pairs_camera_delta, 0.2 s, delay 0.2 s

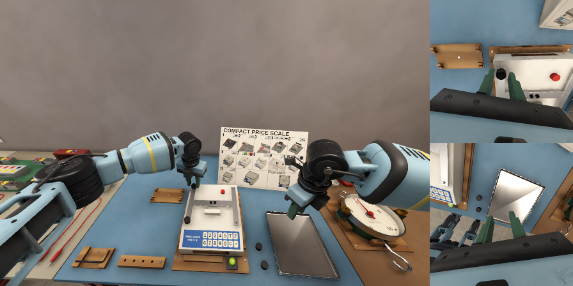R 248 209 441, 0 83 55, 88 -26 40, 33. L -92 177 629, 0 84 54, 96 16 -24, 30. Base. Camera 602, 0 -84 -55

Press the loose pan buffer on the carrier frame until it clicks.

R: position x=+0 y=+0 z=+0 grip=-1 | L: position x=+0 y=-7 z=-4 rotation rx=-0.1 ry=+0.0 rz=+0.0 | base forward=+0 left=+0 turn_left=+0.0
